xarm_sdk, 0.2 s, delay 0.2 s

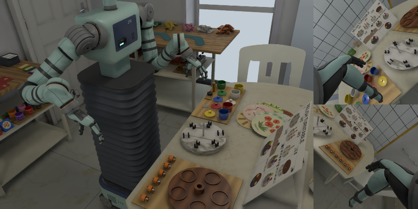R 251 -514 1033, 0 1 -100, 100 0 0, 81, tips 13 -10 103, 18 89 104, 3 90 105. L 386 124 1001, 0 0 -100, -100 0 0, 81, tips 13 10 103, 18 -89 104, 3 -90 105. Base. Camera 880 -1038 1637, -46 71 -53, 86 50 -7
right.set_servo_cartesian([251.0, -513.7, 1033.5, -179.8, -0.3, 90.0])
right.set_gripper_position(850)
right.move_thumb(12.6, -10.3, 103.3)
right.move_index(17.8, 89.0, 104.3)
right.move_middle(3.4, 89.6, 105.3)
left.set_servo_cartesian([386.2, 124.0, 1001.1, 179.8, 0.3, -90.0])
left.set_gripper_position(850)
left.move_thumb(12.7, 10.3, 103.3)
left.move_index(17.8, -89.0, 104.3)
left.move_middle(3.4, -89.5, 105.3)
base.move(0.0, 0.0, 0.0)

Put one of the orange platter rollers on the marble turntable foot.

right.set_servo_cartesian([249.3, -511.6, 1035.0, -179.9, -0.2, 90.0])
left.set_servo_cartesian([384.7, 126.0, 1001.8, 179.9, 0.2, -90.0])
base.move(38.1, -35.5, 1.2)
